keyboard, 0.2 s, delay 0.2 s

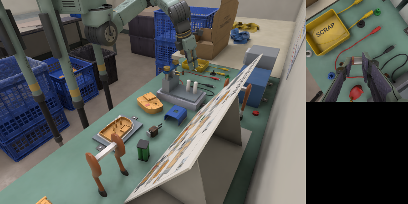R 170 383 835, 30 95 12, 36 0 -93, 24. Base. Camera 461, -2 58 81, 100 3 0

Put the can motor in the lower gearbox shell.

> a9 r41 s21 e4 x6
